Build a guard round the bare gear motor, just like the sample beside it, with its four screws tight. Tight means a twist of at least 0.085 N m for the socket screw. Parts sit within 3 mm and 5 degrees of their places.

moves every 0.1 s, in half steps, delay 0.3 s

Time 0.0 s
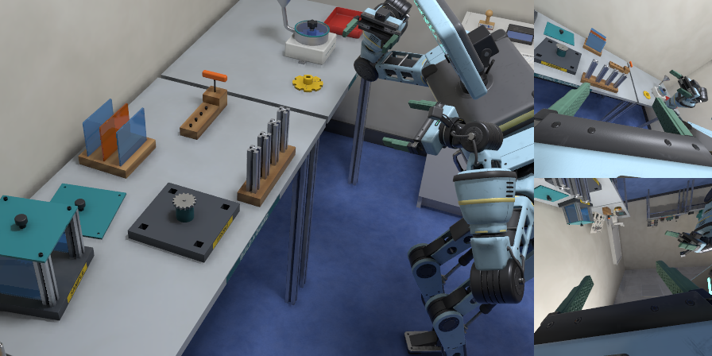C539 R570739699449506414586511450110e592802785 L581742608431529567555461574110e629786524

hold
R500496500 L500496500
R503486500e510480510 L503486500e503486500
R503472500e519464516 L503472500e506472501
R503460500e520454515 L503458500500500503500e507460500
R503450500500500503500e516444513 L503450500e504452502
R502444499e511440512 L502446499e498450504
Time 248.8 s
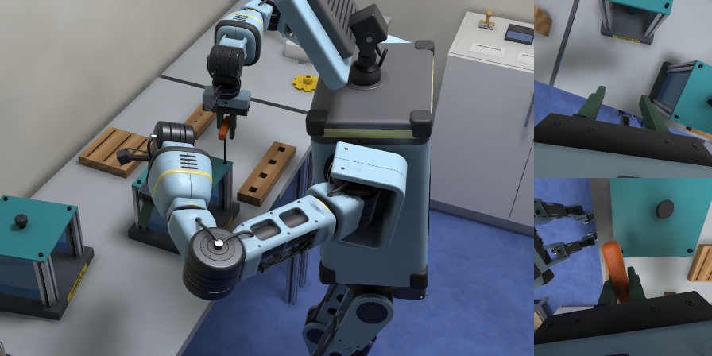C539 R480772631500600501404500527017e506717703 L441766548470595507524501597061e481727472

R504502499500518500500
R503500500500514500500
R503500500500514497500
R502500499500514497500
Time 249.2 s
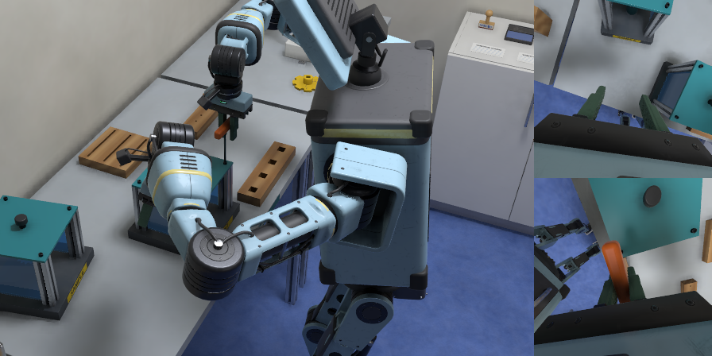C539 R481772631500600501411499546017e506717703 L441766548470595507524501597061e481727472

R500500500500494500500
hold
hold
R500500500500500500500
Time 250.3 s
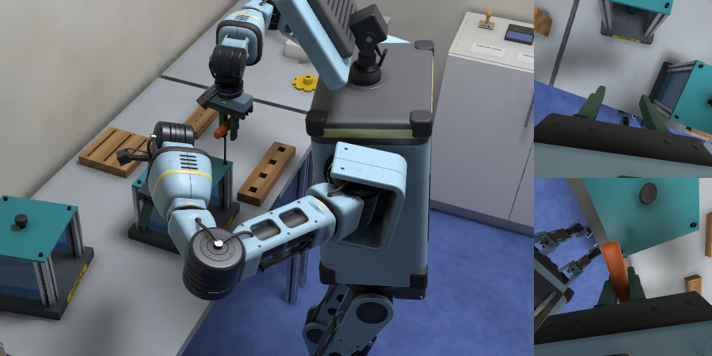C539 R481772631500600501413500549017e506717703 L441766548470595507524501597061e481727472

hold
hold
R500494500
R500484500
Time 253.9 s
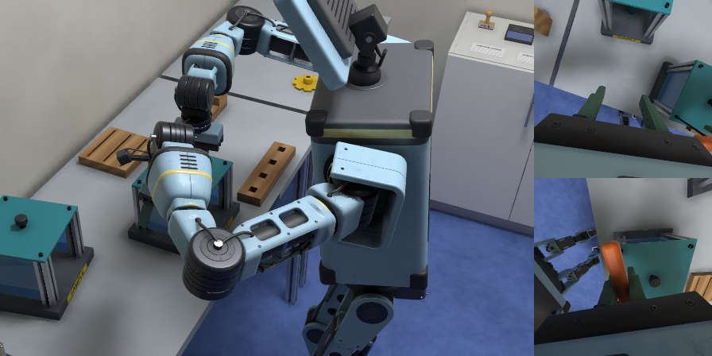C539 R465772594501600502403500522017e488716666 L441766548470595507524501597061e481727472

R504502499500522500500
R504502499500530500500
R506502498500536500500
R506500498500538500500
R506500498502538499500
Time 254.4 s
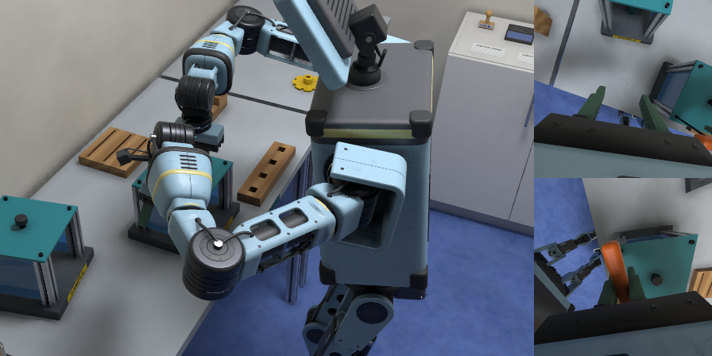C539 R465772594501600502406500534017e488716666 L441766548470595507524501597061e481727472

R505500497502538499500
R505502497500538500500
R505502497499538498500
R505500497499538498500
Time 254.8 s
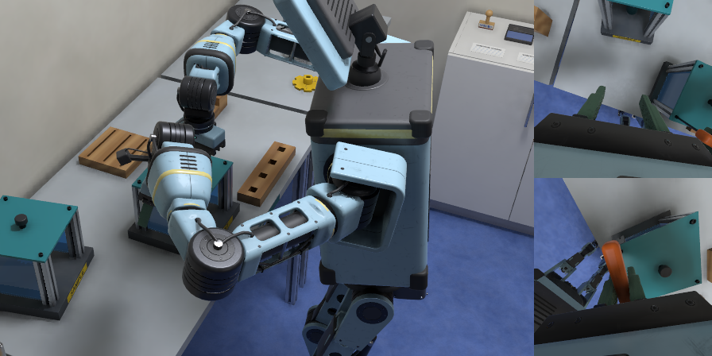C539 R466772593501600502419500559017e488715666 L441766548470595507524501597061e481727472

R504500495502538499500
R504502495502538499500
R504500495500538500500
R504500495500536500500
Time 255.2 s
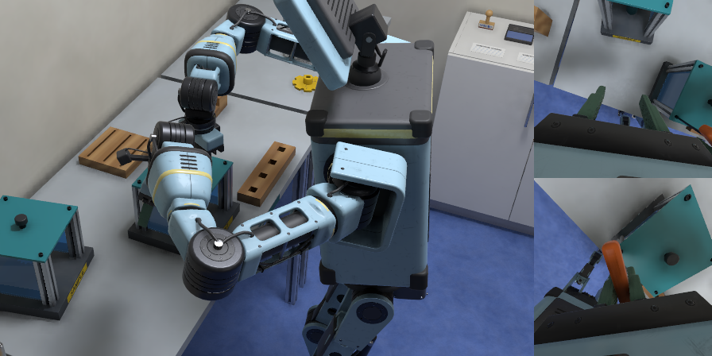C539 R467772592501600501439500579017e488715665 L441766548470595507524501597061e481727472

R504500495500536500500
R501502494499538498500
R501502494499538498500
R501502494500538500500
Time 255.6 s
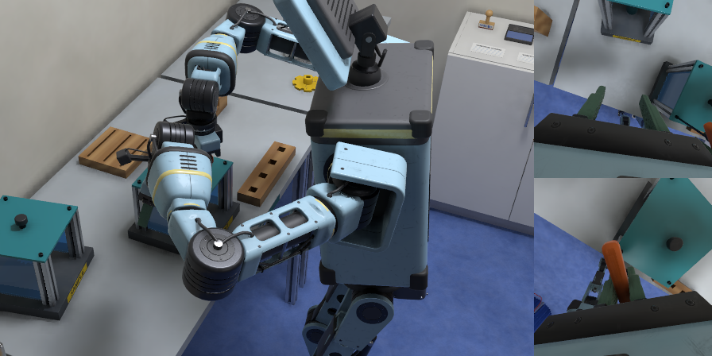C539 R468772591501600501464499593017e488714664 L441766548470595507524501597061e481727472

R501502494500538500500
R501502494500538500500
R501500494500536500500
R501500494499536498500
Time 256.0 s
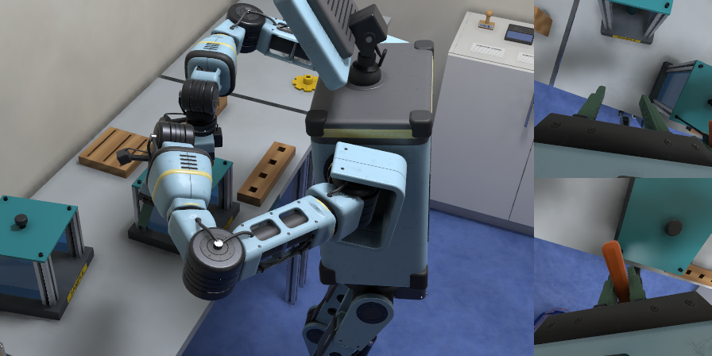C539 R468772590501600500492500600017e488713664 L441766548470595507524501597061e481727472

R498500494499538498500
R498500494500538500500
R498500494500538500500
R498500494500538500500
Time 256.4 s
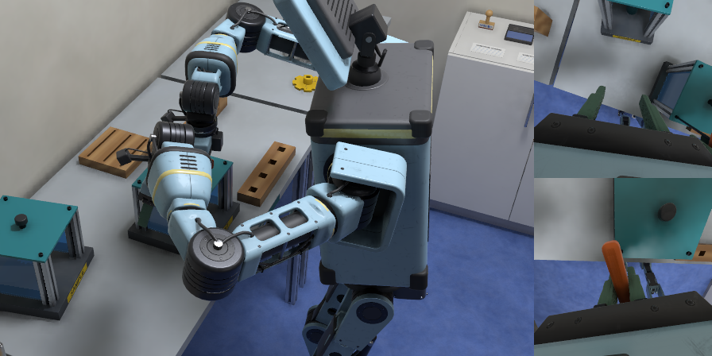C539 R468772589502600500520500598017e488713663 L441766548470595507524501597061e481727472

R498500494500538500500
R498502494499538498500
R497502495499538498500
R497502495500538500500
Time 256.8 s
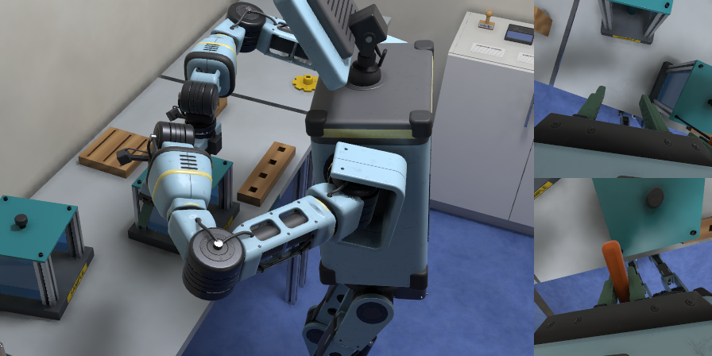C539 R468772588501600500547500588017e488712661 L441766548470595507524501597061e481727472

R497502495500538500500
R498502497499536498500
R496500498499536498500
R495500496500538500500
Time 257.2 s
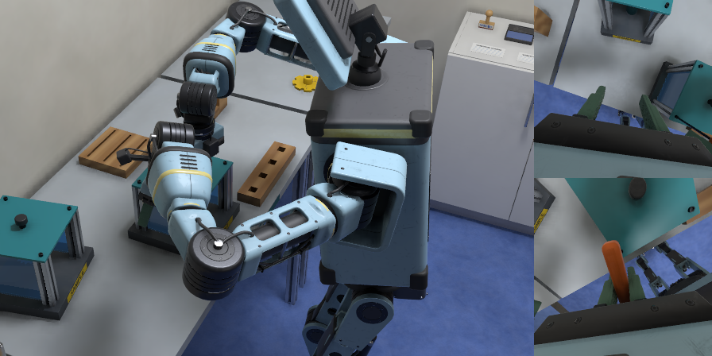C539 R467772586501600499570500571017e488711660 L441766548470595507524501597061e481727472

R495502496500538500500
R496500498500538500500
R496500498500538500500
R496500498500534500500
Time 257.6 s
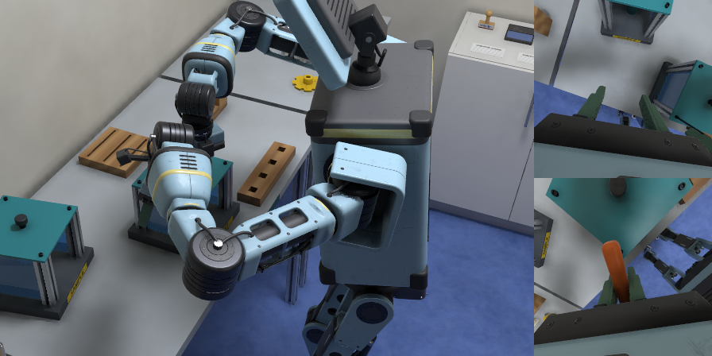C539 R466772586501600499587500549017e488710659 L441766548470595507524501597061e481727472

R496500498500526500500
R497500500500516500500
hold
hold
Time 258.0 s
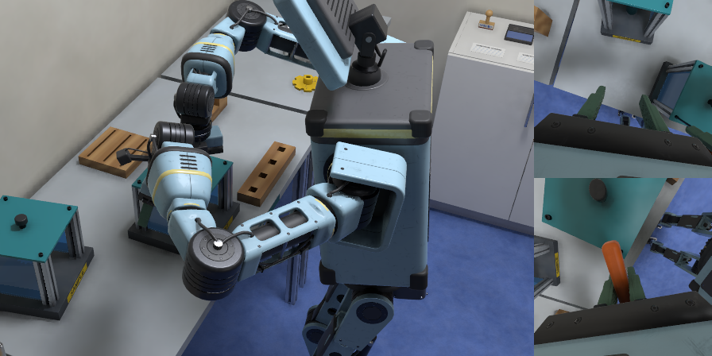C539 R465772585501600499597500523017e488709659 L441766548470595507524501597061e481727472

R500498500
R500496500
R500492500
R500488500
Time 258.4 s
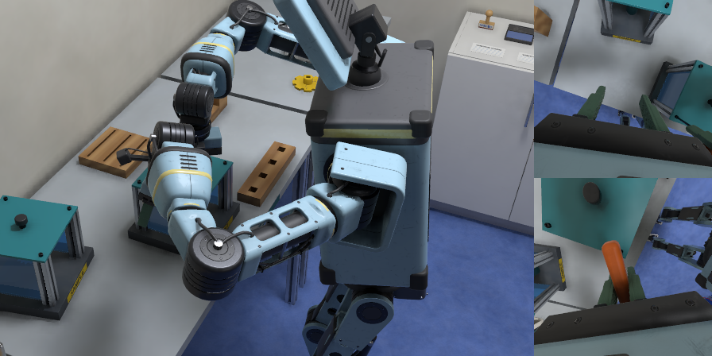C539 R465772585501600499598500520017e488709659 L441766548470595507524501597061e481727472

R500490500
R500494500
hold
R500496500
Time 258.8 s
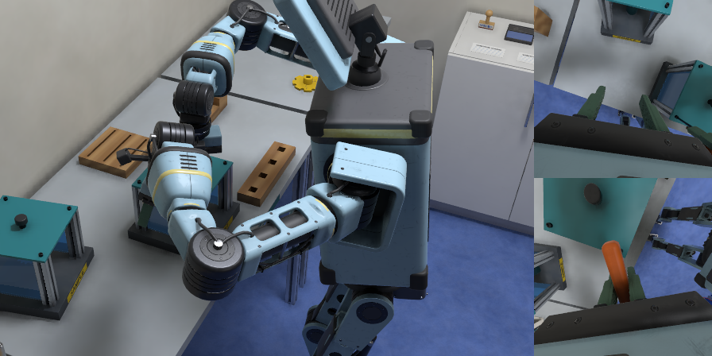C539 R465770585500600499598500520017e489708659 L441766548470595507524501597061e481727472

R500490500500496500500
R500484500500490500500
R498478501500474500500
R500478503500456500500
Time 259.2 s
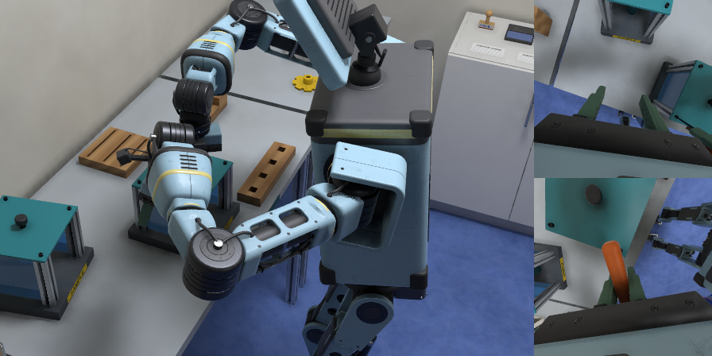C539 R465769585501600499598500520017e489708659 L441766548470595507524501597061e481727472

R498486504500434500500
R498494504500420500500
R498500504501414502500e497510502
R498500504501410502500
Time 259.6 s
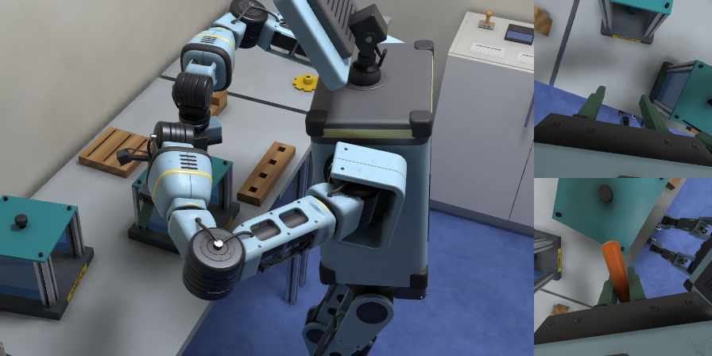C539 R464765586501600499590500544017e489708659 L441766548470595507524501597061e481727472

R498500504500410500500
R498500504500410500500
R498500504500412500500e498512501
R498500504500410500500
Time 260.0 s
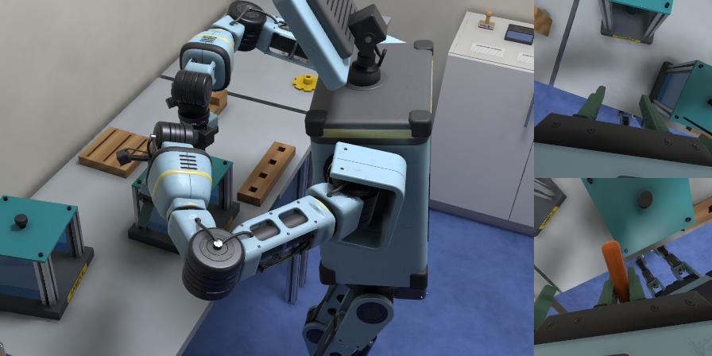C539 R464764586501600500544500590017e488711660 L441766548470595507524501597061e481727472

R498500504500410500500
R498502504500410500500
R496500505501412502500e498506501
R498500504501412502500
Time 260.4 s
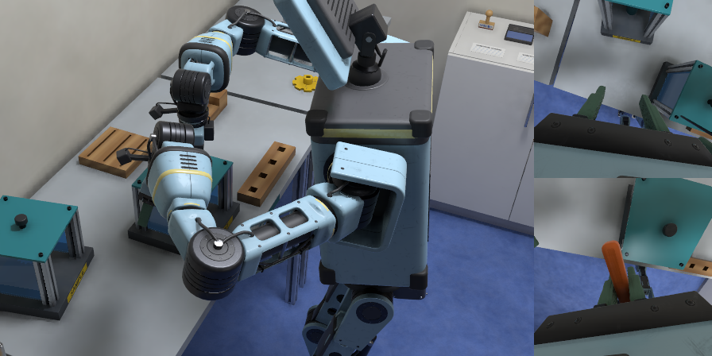C539 R463765587502600500471500596017e487715660 L441766548470595507524501597061e481727472

R498498504500410500500
R498500504500410500500
R498500504500410500500e500506503
R498500504500410500500
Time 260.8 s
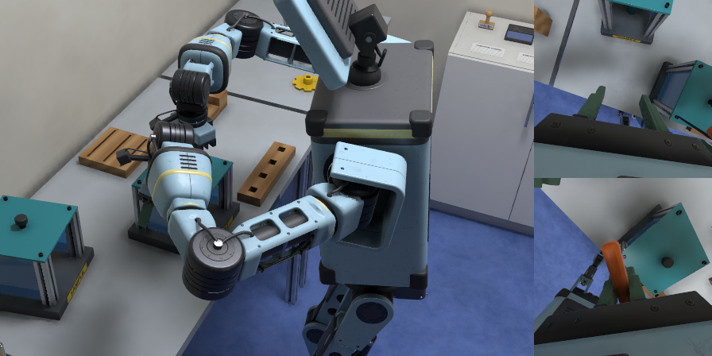C539 R463765588501600501423500564017e487717660 L441766548470595507524501597061e481727472

R498500504500410500500
R498502504500410500500
R498500504501410502500
R498500504501410502500e500502503
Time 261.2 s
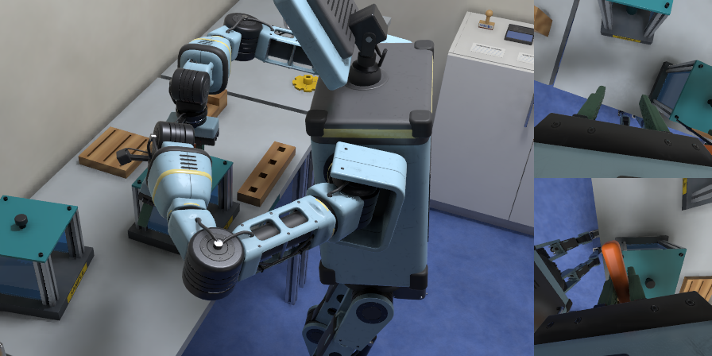C539 R462764589501600501400501502017e486719661 L441766548470595507524501597061e481727472

R498502504500412500500
R498504504500416500500
R500512503500428500500
R498518501500444500500
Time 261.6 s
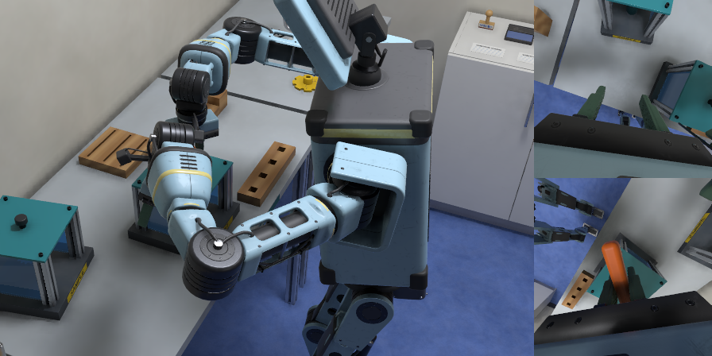C539 R462765590499600501425500434017e486721662 L441766548470595507524501597061e481727472

R498520501500468500500
R500518500500486500500
R500512500
hold
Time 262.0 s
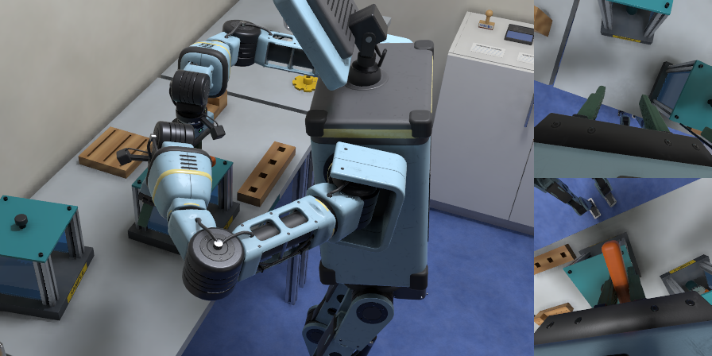C539 R462768591499600501457500410017e486724662 L441766548470595507524501597061e481727472

hold
hold
R498500501
R494502502
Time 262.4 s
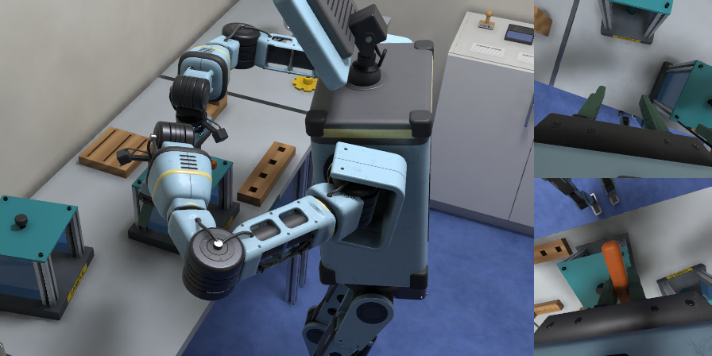C539 R462770591499600501460500408017e486725663 L441766548470595507524501597061e481727472

R491504504
R491504504
R493504505
R497504502
R498504501
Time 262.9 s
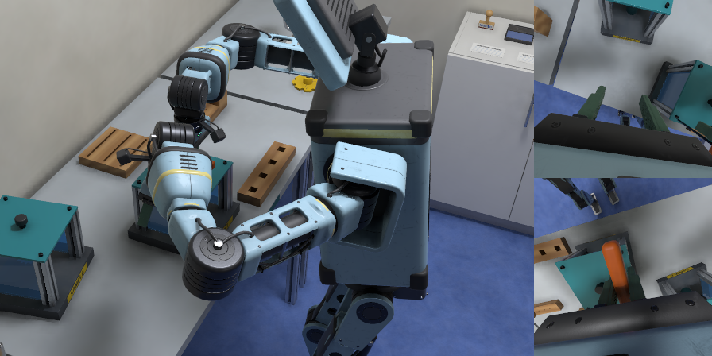C539 R460770591499600501460500408017e486726663 L441766548470595507524501597061e481727472

R500504500
hold
hold
hold
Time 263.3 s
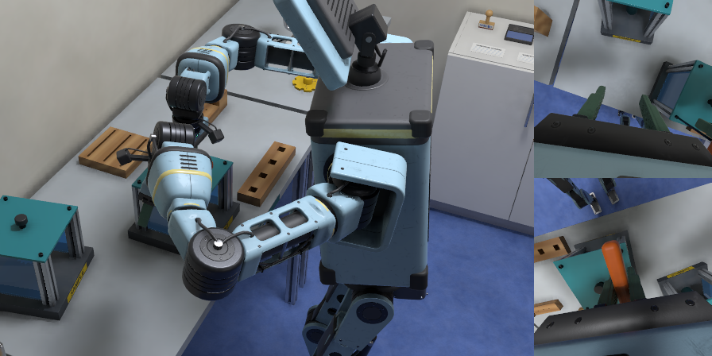C539 R459771592499600501460500408017e486726663 L441766548470595507524501597061e481727472

R500500500500504500500
R500502503500512500500
R501502504500522500500
R502502503500530500500
R503504505500536500500
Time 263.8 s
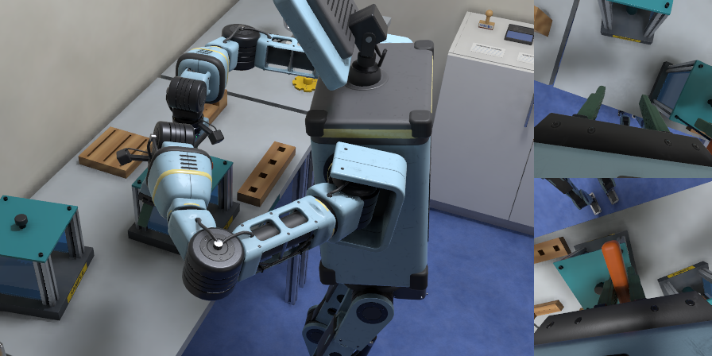C539 R459772592499600501457500410017e486726663 L441766548470595507524501597061e481727472

R503502505500538500500
R503502505500538500500
R503502505502538499500
R505502504502538499500
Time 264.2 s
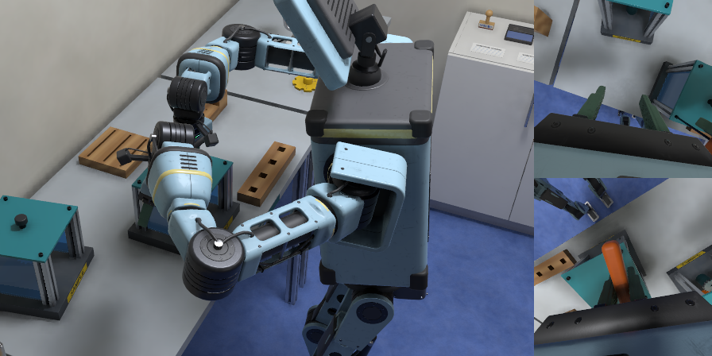C539 R460772593499600501435500424017e486727664 L441766548470595507524501597061e481727472

R505502504500538500500
R505502504500538500500
R505502504500538500500
R507502503502538499500
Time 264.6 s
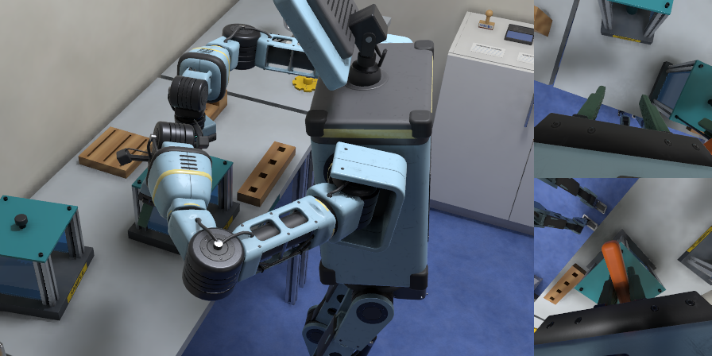C539 R461772593500600501416500445017e486727665 L441766548470595507524501597061e481727472

R507502503502538499500
R507502503502536499500
R507502503500536500500
R506500501500538500500
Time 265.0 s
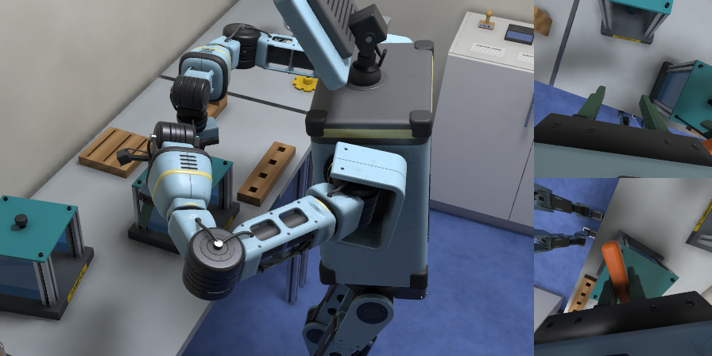C539 R462772594500600501404500471017e486727666 L441766548470595507524501597061e481727472

R506500501502538499500
R507500500502538499500
R507502500500538500500
R507502500500538500500
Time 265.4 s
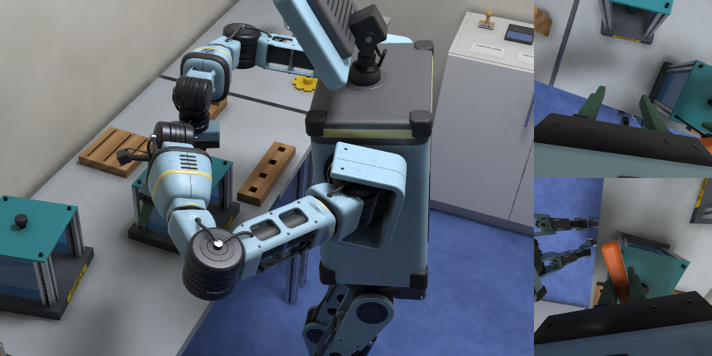C539 R463772594500600501400500499017e486727666 L441766548470595507524501597061e481727472

R507502500502538499500
R506502498502538499500
R506502498502536499500
R506502498500538500500
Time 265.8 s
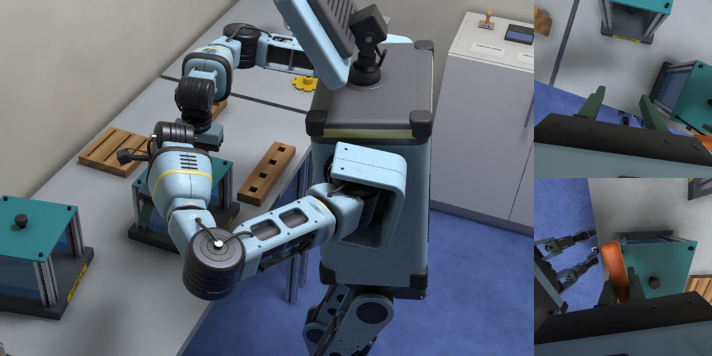C539 R465772594500600501404500527017e486727667 L441766548470595507524501597061e481727472

R506502498500538500500
R506502498500538497500
R505502497500538497500
R505502497502532499500
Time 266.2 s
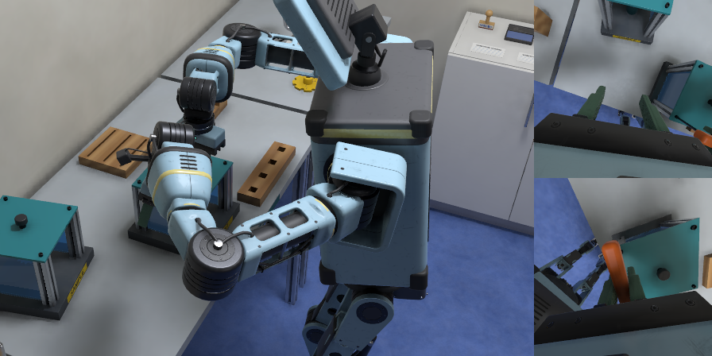C539 R466772594500600501415500553017e486727667 L441766548470595507524501597061e481727472

R503500498502524499500
R502500499499516498500
R503502500499514498500 L500500500
R502502499500514500500
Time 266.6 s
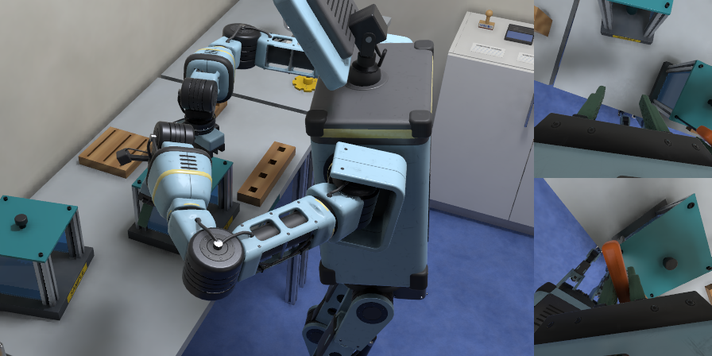C539 R467772593501600501429500571017e486727666 L441766548470595507524501597061e481727472

R502500499502514499500
R500500500500498500500
hold
hold
